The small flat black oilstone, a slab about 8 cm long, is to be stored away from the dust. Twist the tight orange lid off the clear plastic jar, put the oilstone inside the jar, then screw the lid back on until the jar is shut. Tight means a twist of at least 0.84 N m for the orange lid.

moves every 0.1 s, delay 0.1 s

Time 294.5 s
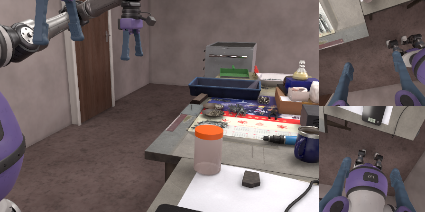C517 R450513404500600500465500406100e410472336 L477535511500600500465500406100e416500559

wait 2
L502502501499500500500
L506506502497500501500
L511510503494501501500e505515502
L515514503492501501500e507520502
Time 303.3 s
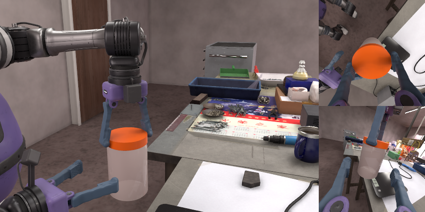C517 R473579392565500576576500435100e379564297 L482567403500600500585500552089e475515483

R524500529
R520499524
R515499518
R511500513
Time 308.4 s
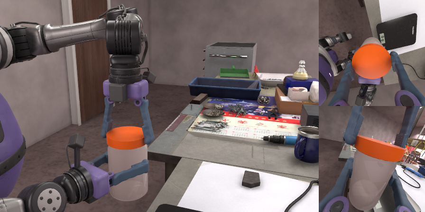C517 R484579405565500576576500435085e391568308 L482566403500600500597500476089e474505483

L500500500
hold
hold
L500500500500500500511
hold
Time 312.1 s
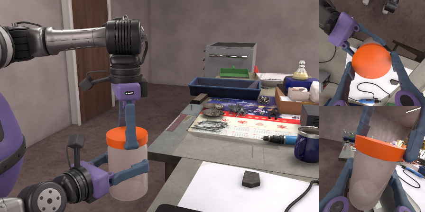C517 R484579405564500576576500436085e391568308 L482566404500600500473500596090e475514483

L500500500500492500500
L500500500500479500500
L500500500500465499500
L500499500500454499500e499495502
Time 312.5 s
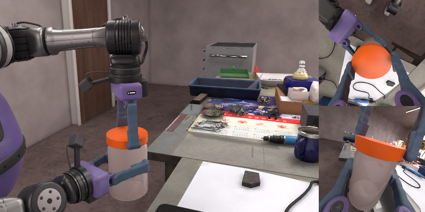C517 R484579405564500576576500436085e391568308 L482566403500600500446500584089e475514483

L500499500500447500500
L500499500500445500500
L500499500500445500500e500496500
L500500500500445500500
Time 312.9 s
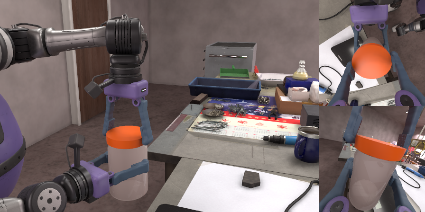C517 R484579405564500576576500436085e391568308 L482566404500600500404500529089e475512483

L500500500500445500500
L500500500500445500500e499494501
L500499500500445500500
L500499500501445500500
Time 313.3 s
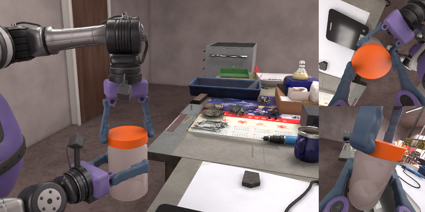C517 R484579405565500576576500435085e391568308 L482566404500600500415500448089e475510484

L500499500501445500500
L500500500500445500500e500496499
L500500500500445500500
L500499500500445500500e499494500
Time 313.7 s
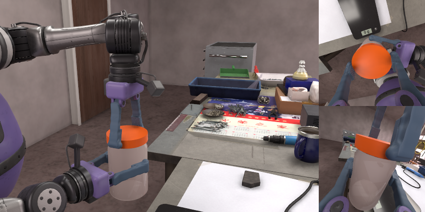C517 R484579405564500576576500436085e391567308 L482565403500600500491500400089e475509483

L500500500500445500500
L500499500500445500500
L500499500500445500500e499493499
L500499500500445500500
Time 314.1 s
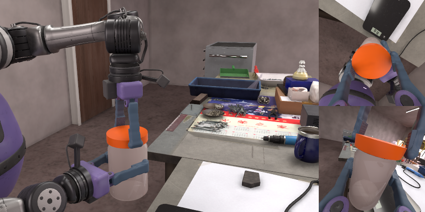C517 R484579405564500576576500436085e391568308 L482565403500600500560499420089e474507483

L500499500500450500500
L500498500500459501500
L500497500500472501500
L500495500500488500500
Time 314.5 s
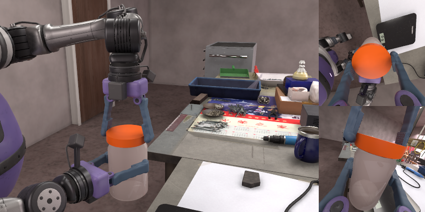C517 R484579405565500576576500435085e391568308 L482564403500600500598500480089e474506483

L500496500
hold
hold
L507489508e498491506
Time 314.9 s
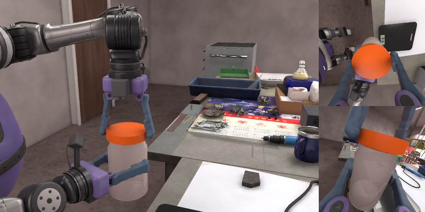C517 R484579405565500576576500435085e391568308 L482563403500600500598500482089e474505483

L516481517500502500500
L528487528500503500500
L537498538500504500500
L542503543500505500500
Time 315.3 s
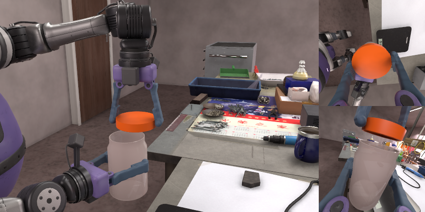C517 R484579405565500576576500435085e391568308 L494558415500600500597500477089e473504493

L543504543500505500500
L542506542501505500500e497505519
L540512541501505499500e497505517
L536524536500505499500
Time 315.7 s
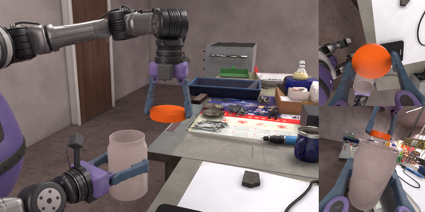C517 R484579405565500576576500435085e391568308 L510561431499600500596501471089e472507502

L530538530500506499500
L519550519500506500500
L510556510500505499500
L504559504500504499500e501523498
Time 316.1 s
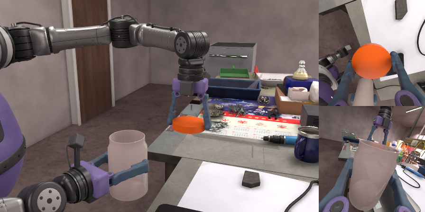C517 R484579405565500576576500435085e391568308 L522579443499600500593501463089e472517505

L501559500500504500500e501523494
L499558499500504500500e502525491
L499556500500503499500e501525491
L500549500500502499500
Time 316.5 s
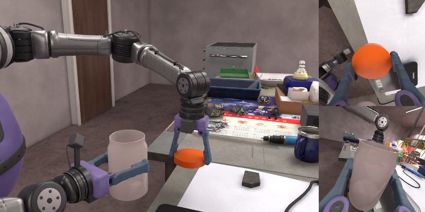C517 R484579405565500576576500435085e391568308 L522608443500600500590500457089e473528501

L500540500500502499500
L500530499
L500520500
L499510500
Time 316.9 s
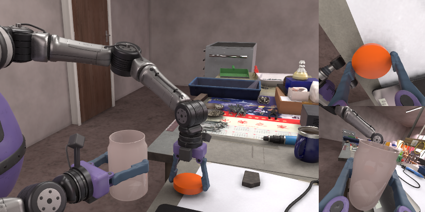C517 R484579405565500576576500435085e391568308 L522621443500600500589500455089e472536498

L500503500500500500511
hold
hold
hold
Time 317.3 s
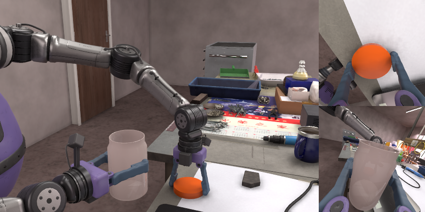C517 R484579405565500576576500435085e391568308 L522623443500600500589500455100e472536498

hold
hold
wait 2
R500500500508500509500 L502483500499497499500
R500500500515500518500 L507469502498493498500
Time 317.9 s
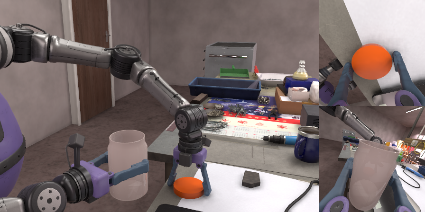C517 R484579405565500576576508436085e391568308 L522620443501600500590499457100e472535499

R500500500517500521500 L520472506496481494500e500485511
R500500500517500521500 L533484509492468489500e499491511
R500500500517500521500 L539492511489463488500e497498512
R500500500517500520500 L540495512487463489500e497502509
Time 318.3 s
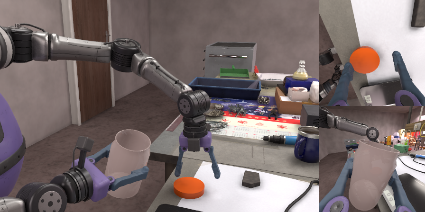C517 R484579405565500576569543441085e392566307 L533612446513599493599486490100e472531504

R500500500517500520500 L539495511485464490500e497504507
R500500500517500520500 L537495511484466491500e497505506
R500500500512500515500 L526498508488475493500
R500500500507500508500 L516499504492486496500
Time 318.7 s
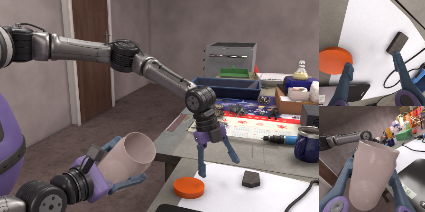C517 R484579405565500576551574457085e393564307 L549610451532593484587477545100e471533506

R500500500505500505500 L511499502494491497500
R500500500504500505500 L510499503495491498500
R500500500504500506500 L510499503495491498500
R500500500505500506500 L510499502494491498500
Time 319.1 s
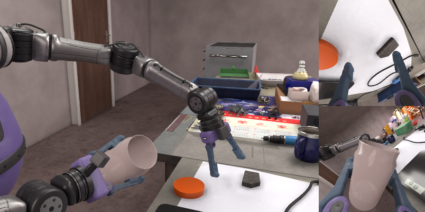C517 R484579405565500576544582462085e393564307 L554610452539590481578479560100e471534506

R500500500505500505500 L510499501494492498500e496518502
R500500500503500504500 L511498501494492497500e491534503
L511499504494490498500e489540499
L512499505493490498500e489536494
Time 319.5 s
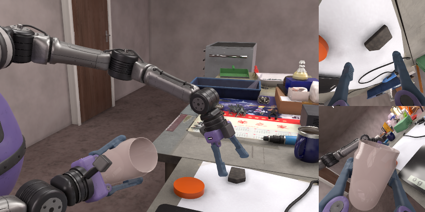C517 R484579405565500576538587467085e393564306 L560609453545587478567484573100e468546506

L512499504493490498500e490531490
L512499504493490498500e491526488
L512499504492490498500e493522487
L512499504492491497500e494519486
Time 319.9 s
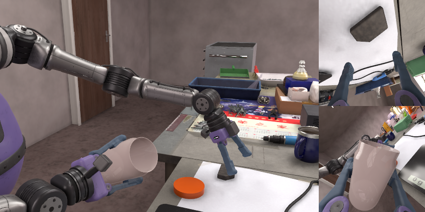C517 R484579405565500576538586467085e393563306 L564609455549584476556490582100e464558501

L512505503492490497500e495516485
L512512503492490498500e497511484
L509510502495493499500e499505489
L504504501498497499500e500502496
